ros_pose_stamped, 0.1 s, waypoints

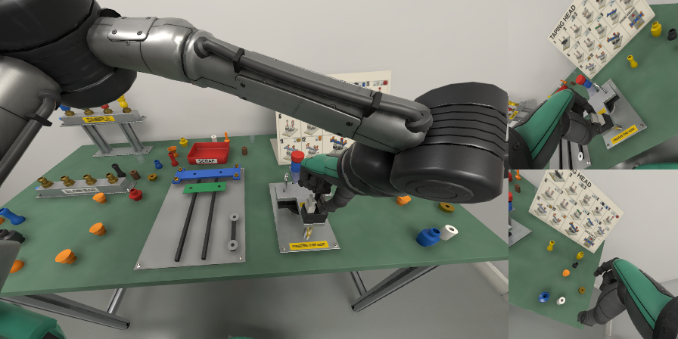R 459 -379 216, -1 0 -100, 98 18 -1, 53, tips 15 0 124, 15 93 125, 6 44 74, -10 40 66, -22 39 60. L 390 -57 140, -3 10 -99, -97 -25 0, 4, tips 16 -35 123, 16 -63 125, 7 -45 62, -10 -43 56, -22 -42 51. Base. Head 12 31. Camera 165 18 405, 74 18 -65, 20 -98 -4
right_pose: {position: {x: 0.4585, y: -0.3786, z: 0.2163}, orientation: {x: -0.642, y: -0.767, z: 0.003, w: 0.001}}
right_gripper: {position: 0.0533}
right_thumb: {thumb_x: 0.0150, thumb_y: 0.0003, thumb_z: 0.1242}
right_index: {index_x: 0.0147, index_y: 0.0933, index_z: 0.1254}
right_middle: {middle_x: 0.0060, middle_y: 0.0439, middle_z: 0.0738}
right_ring: {ring_x: -0.0101, ring_y: 0.0400, ring_z: 0.0661}
right_little: {little_x: -0.0215, little_y: 0.0387, little_z: 0.0595}
left_pose: {position: {x: 0.3895, y: -0.0570, z: 0.1401}, orientation: {x: -0.790, y: 0.611, z: 0.042, w: 0.032}}
left_gripper: {position: 0.0040}
left_thumb: {thumb_x: 0.0157, thumb_y: -0.0349, thumb_z: 0.1235}
left_index: {index_x: 0.0158, index_y: -0.0632, index_z: 0.1249}
left_middle: {middle_x: 0.0068, middle_y: -0.0448, middle_z: 0.0623}
left_ring: {ring_x: -0.0101, ring_y: -0.0426, ring_z: 0.0561}
left_little: {little_x: -0.0220, little_y: -0.0420, little_z: 0.0511}
base: {forward: 0.0000, left: 0.0000, turn_left: 0.000}
head: {pan: 0.208, tilt: 0.540}

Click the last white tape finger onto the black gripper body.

right_pose: {position: {x: 0.4584, y: -0.3779, z: 0.2166}, orientation: {x: -0.642, y: -0.767, z: 0.003, w: 0.001}}
right_index: {index_x: 0.0145, index_y: 0.0931, index_z: 0.1254}
right_middle: {middle_x: 0.0060, middle_y: 0.0439, middle_z: 0.0739}
right_ring: {ring_x: -0.0102, ring_y: 0.0400, ring_z: 0.0659}
right_little: {little_x: -0.0214, little_y: 0.0392, little_z: 0.0594}
left_pose: {position: {x: 0.3894, y: -0.0570, z: 0.1394}, orientation: {x: -0.792, y: 0.608, z: 0.042, w: 0.032}}
left_gripper: {position: 0.0000}
left_thumb: {thumb_x: 0.0200, thumb_y: -0.0651, thumb_z: 0.1094}
left_index: {index_x: 0.0213, index_y: -0.0312, index_z: 0.1098}
left_middle: {middle_x: 0.0068, middle_y: -0.0450, middle_z: 0.0632}
left_ring: {ring_x: -0.0097, ring_y: -0.0413, ring_z: 0.0570}
left_little: {little_x: -0.0213, little_y: -0.0411, little_z: 0.0511}
base: {forward: -0.0002, left: -0.0002, turn_left: -0.001}
head: {pan: 0.202, tilt: 0.542}
